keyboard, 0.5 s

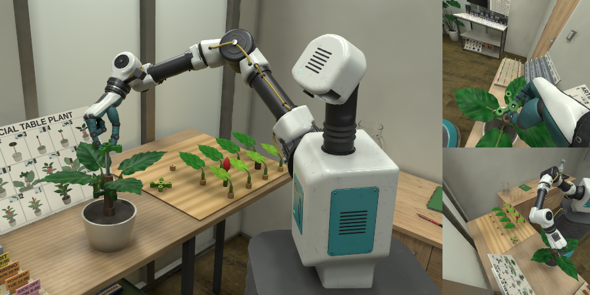R -276 520 1172, 19 93 -30, -80 -3 -60, 11, tips 16 28 124, 15 62 126, 7 45 62, -10 43 56, -22 42 51. Base. Camera 823, 2 40 92, 100 -6 0

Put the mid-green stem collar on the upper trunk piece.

> a1 f4 x11 thumb -2 0 0
